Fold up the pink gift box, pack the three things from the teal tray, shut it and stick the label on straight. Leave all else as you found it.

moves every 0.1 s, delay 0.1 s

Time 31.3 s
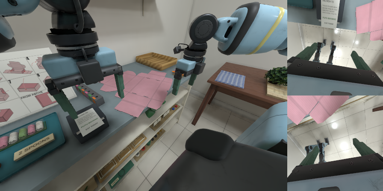C537 R544559337500600500579500561110e614512308 L471544297499600500579500562110e422503240 E462538

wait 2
B501498500
B501495501
B502492502
B502489502
B503487502
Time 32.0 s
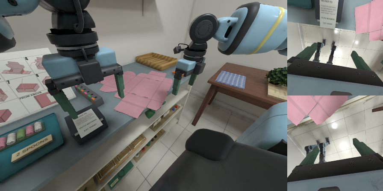C537 R544559337500600500579500561110e614512308 L471544297499600500579500562110e421503240 E462538

B503485502
B504483503
B505480504
B505478504
B505476504
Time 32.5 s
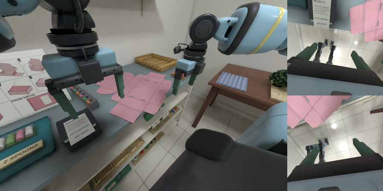C537 R544559337500600500579500561110e614512307 L471544297499600500579500562110e421503239 E462538

B506474504
B507472505
B507471505
B507469506
B508467506
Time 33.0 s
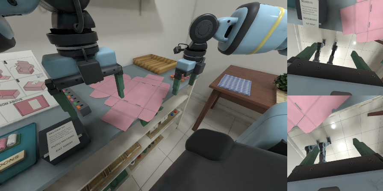C537 R544559337500600500579500561110e614512308 L471544297499600500579500562110e422503240 E462538

B508466506
B508465506
B509464506
B509462506
B509462507
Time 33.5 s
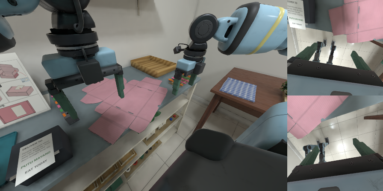C537 R544559338500600500579500561110e613512307 L471544297499600500579500562110e420503239 E462538

B509461507
B509461507
B509461507
B509461507
B509460507
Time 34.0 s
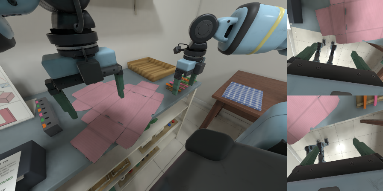C537 R544559337500600500579500561110e613512306 L471544297499600500579500562110e420503238 E462538

B510460507
B510461507
B509462506
B508462506
B508463506
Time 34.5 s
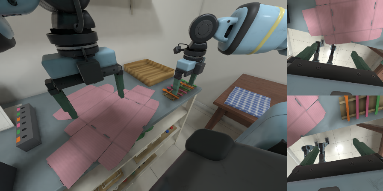C537 R544559337500600500579500561110e613512307 L471544297499600500579500562110e421503238 E462538

B509464507
B509465507
B508466506
B507467505
B507469505
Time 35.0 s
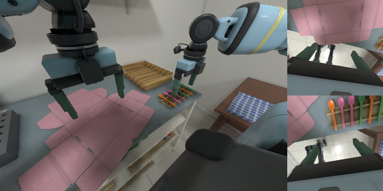C537 R544559337500600500579500561110e614512307 L471544297499600500579500562110e421503239 E462538

B507471505
B507473505
B506475505
B505477504
B505478503
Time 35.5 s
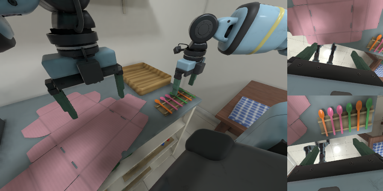C537 R544559337500600499579500561110e614512307 L471544297499600500579500562110e421503239 E462538

B504480503
B504483503
B503486503
B503488502
B502491502
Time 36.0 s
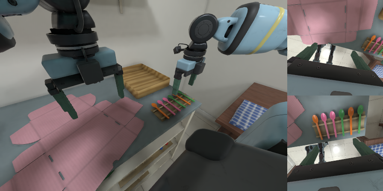C537 R544559337500600499579500562110e614512308 L471544297499600500579501562110e422503240 E462538

B502493501
B501495501
hold
hold
hold
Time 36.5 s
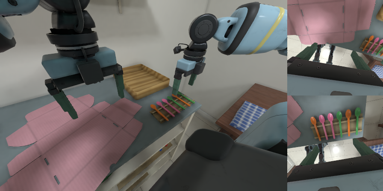C537 R544559337500600499579500561110e614512308 L471544297499600500579501562110e422503240 E462538

hold
hold
hold
E512501
E537503
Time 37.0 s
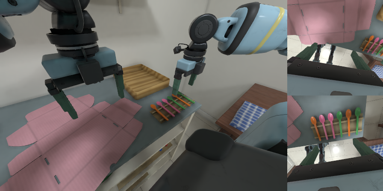C537 R544559337500600500579500561110e615512308 L471544297499600500579500561110e422503240 E462538

E570506
E602508
E627510
E642511
E644511
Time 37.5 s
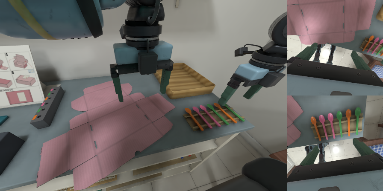C539 R581558313500600500596500527110e636511259 L499543303499600501596500527110e432503269 E484540

E635511
E613509
E582507
hold
hold
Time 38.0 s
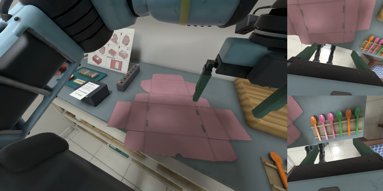C542 R616557243500600500592500460110e624510167 L546542287500600501592500460110e472502304 E523543

hold
hold
hold
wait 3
L500500499499499500500
L501500496498498499500
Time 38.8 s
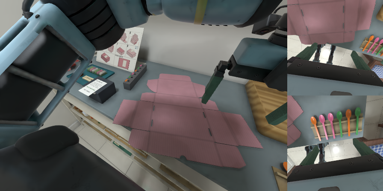C543 R616557235500600500589500454110e619510158 L550542284500600501589500454110e477502305 E527543

L502500493496497498500
L503501490494496497500e497500502
L504500487491494497500e496500502
L504499483489492497500e496501503
L505498479487490496500e496502504
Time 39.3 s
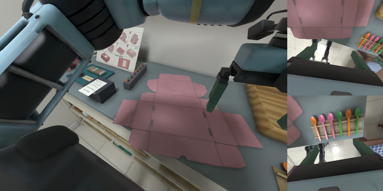C543 R616557235500600500589500454110e619510158 L551542280504600491592493460110e476502306 E527543

L506496476485489496500e494502505
L506494474482487497500e494503506
L507490472480485497500e493503506
L507487471477483498500e492504507
L507482470475481500500e491504507
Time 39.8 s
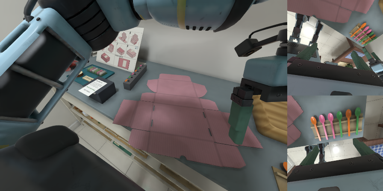C543 R616557235500600500589500454110e619510158 L555539265517590461597478491110e473503309 E527543

L507478470472480502500e491504507
L508473472470479504500e490505508
L508468475467477506500e491505508
L509464479465477509500e489505508
L510462485462476512500e489506508
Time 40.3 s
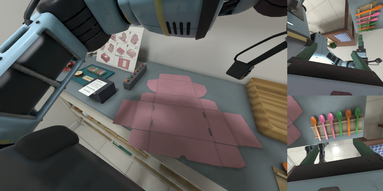C543 R616557235500600500589500454110e619510158 L559524249535560428591494540110e468505313 E527543

L510459491460476515500e488507509
L511458498458477517500e488508509
L512459506457477519500e487506508
L512462514455478522500e487505507
L512466521453479524500
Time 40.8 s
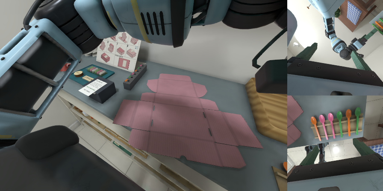C543 R616557235500600500589500454110e619510158 L565502248559514421558561554110e462507317 E527543

L512472527452480525500
L512480533451481525500
L511489539451481526500
L508499542450482527500
L505509542450482527500
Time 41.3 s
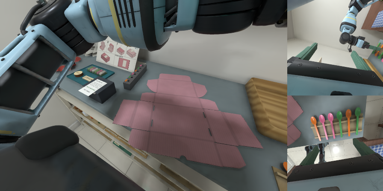C543 R616557235500600500589500454110e619510158 L571491263583488446510599494110e454510320 E527543

L502520542451481527500
L498529540452481527500e486504504
L492537537453480526500e485502503
L486544533454479526500
L480549528456479526500
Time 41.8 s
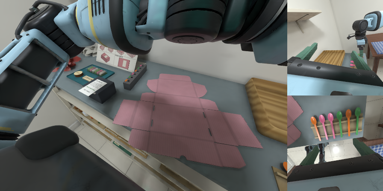C543 R616557235500600500589500454110e619510158 L570505287599508490487542410110e446513323 E527543

L475552522459478525500
L469552516463477525500e487501501
L464552511466477525500e487499500
L459549506469477525500e488502501
L456546502472477525500e490503501
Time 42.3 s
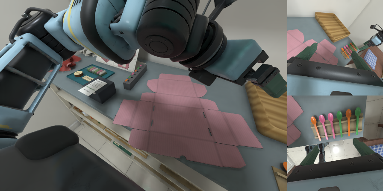C543 R616557235500600500589500454110e619510158 L556531296587549508521477405110e439516324 E527543

L454542498475477524500e490503501
L453537495479479523500e491504501
L453532494483480522500e491503501
L454527493485481521500e492502500
L456522492488483520500e493502500
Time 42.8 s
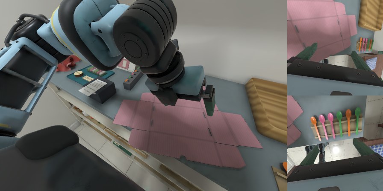C543 R616557235500600500589500454110e619510158 L528554295550586507574462444110e433518325 E527543

L458518492490485519500e494502500
L462513493492486517500e494501500
L466510494494488515500e496500499
L470508495496490514500e497501500
L474505495497492512500e497503501
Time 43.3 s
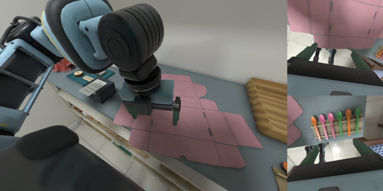C543 R616557235500600500589500454110e619510158 L508562291521598502593480470110e428519325 E527543

L479504496497494509500
L485503497498496507500
L490501498499497505500
L495500499
L498500500500499501500
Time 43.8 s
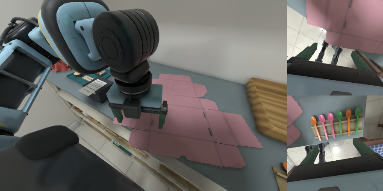C543 R616557235500600500589500454110e619510158 L498564289505600499598495481110e427520325 E527543

hold
hold
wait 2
R501501499500501501500
R502502498501502501500
R503502497502503502500
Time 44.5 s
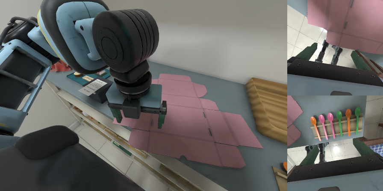C543 R617557234499600500588501453110e619510158 L497564289504600499598495482110e427520325 E527543

R503503496502503502500e501509493
R503505496502503503500e501510492
R502506496503504504500e501513491
R503507497503505504500
R502508497503505505500
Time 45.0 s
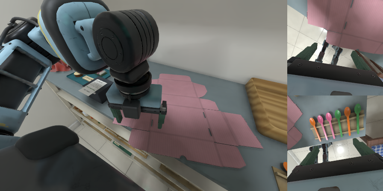C543 R618560232493600505584508447110e620517154 L497564289505600499598495482110e427520325 E527543

R501510498503504506500e504523494 L500500500
R500511501503504506500e504522496
R498512503504503507500e504524498
R495513505504502507500e505527501
R493512509503502507500e507530505
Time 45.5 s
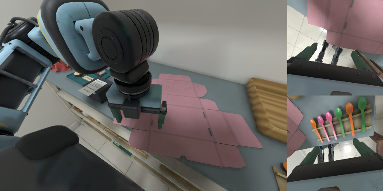C543 R618565232484598512579520442110e622529151 L497564289505600499598495482110e427520325 E527543

R491512512503501508500e508529510
R489512515503499508500e507529513 Le500502500
R485511518503498507500e507529516
R483508521503497506500e507524521
R480507523502496505500e507521526
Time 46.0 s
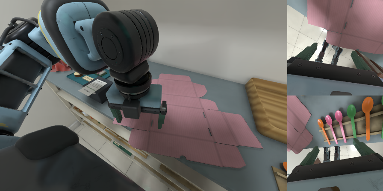C543 R613571240470594518575535444110e626545157 L497564289505600499598495482110e427520325 E527543

R479504525501494504500e507519531
R476503526501493503500e507513534
R475501526501493502500e505509536
R474498525500492500500e504506538
R473496525500492499500e503501539
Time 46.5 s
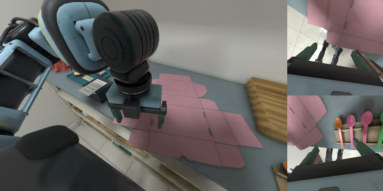C543 R600573254461591515579541455110e630555174 L497564289504600499598495482110e427520325 E527543

R473496523500492497500e502496538
R474494521499492496500e501491537
R475493519499492495500e499488537
R477493517499492494500e498486533
R479493515499492493500e496482532
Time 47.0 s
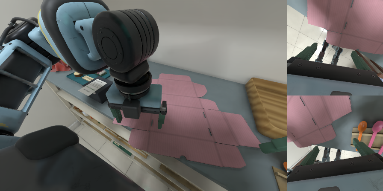C543 R587570265466594508587535466110e631551195 L497564289504600499598496482110e427520325 E527543

R481493513499494492500e495481529
R483494511499495492500e494480526
R485494509499495492500e494482523
R487494508500495492500e493482521
R489495507500496492500e494481516
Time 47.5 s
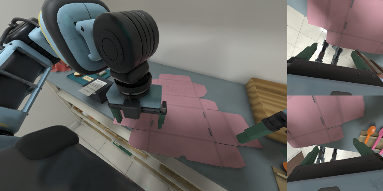C543 R577567272479598502595521476110e628542211 L497564289504600499598496482110e427520325 E527543

R491495505500497493500e493483515
R493496504500498494500e494486512
R495497503500498494500e495488511
R496498502500499495500e495488507
R497498502499499497500
